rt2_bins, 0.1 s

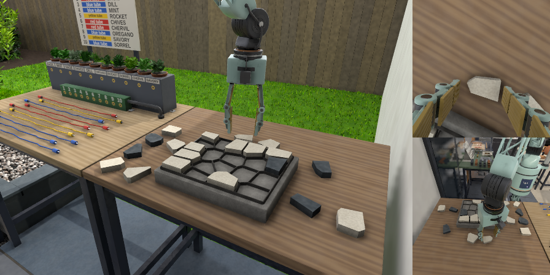R 823 -450 59, -3 1 -100, 35 -94 -2, 79. Camera -16 -826 472, 76 48 -44, 53 -85 -2

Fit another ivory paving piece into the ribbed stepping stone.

0 128 128 128 128 128 128 141
